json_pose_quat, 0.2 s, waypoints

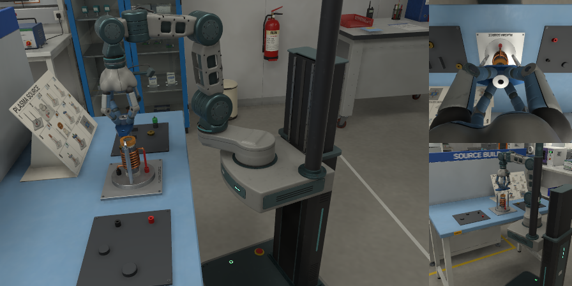R 468 -99 1112, 0 0 -100, 88 48 0, 28, tips 0 -23 157, 23 0 157, 0 24 157, -24 0 157. Base. Camera 601 934 1552, -34 -81 -47, -92 40 -3
{"arm": {"position": [0.468, -0.099, 1.112], "rotation": [0.000, -0.512, -0.859, 0.001], "gripper": 0.028, "thumb": [0.000, -0.023, 0.157], "index": [0.023, 0.000, 0.157], "middle": [0.000, 0.024, 0.157], "ring": [-0.024, 0.000, 0.157]}, "base": [0.000, 0.000, 0.000]}

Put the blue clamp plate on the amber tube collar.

{"arm": {"position": [0.468, -0.100, 1.113], "rotation": [0.001, -0.513, -0.859, 0.001], "gripper": 0.013, "thumb": [0.000, -0.008, 0.150], "index": [0.001, 0.000, 0.146], "middle": [0.000, 0.002, 0.146], "ring": [-0.002, 0.000, 0.146]}}
